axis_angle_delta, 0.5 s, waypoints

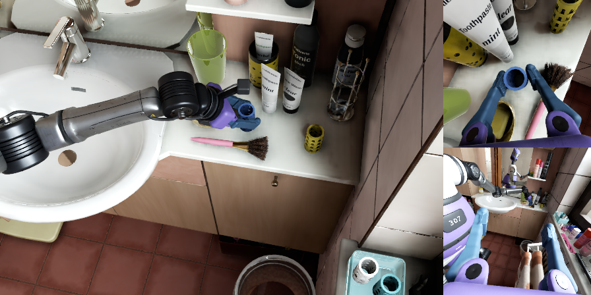R 483 -96 320, -29 95 -8, 95 28 -12, 100. L 437 804 45, 47 46 -76, 70 -71 0, 33. Camera 634 292 910, -22 42 -88, 93 36 -7

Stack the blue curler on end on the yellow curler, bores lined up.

left position: 1.2 -0.1 2.6; rotation: 0.38 -0.85 0.36 2.1; gripper: 3.0
